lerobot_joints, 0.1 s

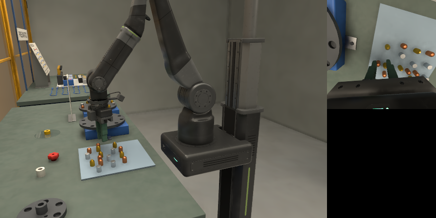R joints 2 31 111 0 38 -21, 421 -79 54, 0 0 -100, -32 95 0, 26. Torso joints 480. Base. Camera 503 847 417, -33 -90 -27, -94 34 -2
{"j1.pos": 2.2, "j2.pos": 31.4, "j3.pos": 110.8, "j4.pos": 0.2, "j5.pos": 37.7, "j6.pos": -21.0, "grip.pos": 24, "t1.pos": 479.9, "forward.pos": 0.0, "left.pos": 0.0, "turn_left.pos": 0.0}

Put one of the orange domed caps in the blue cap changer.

{"j1.pos": 2.3, "j2.pos": 31.9, "j3.pos": 110.0, "j4.pos": 0.2, "j5.pos": 38.1, "j6.pos": -30.7, "grip.pos": 24, "t1.pos": 479.9, "forward.pos": 0.0, "left.pos": 0.0, "turn_left.pos": 0.0}
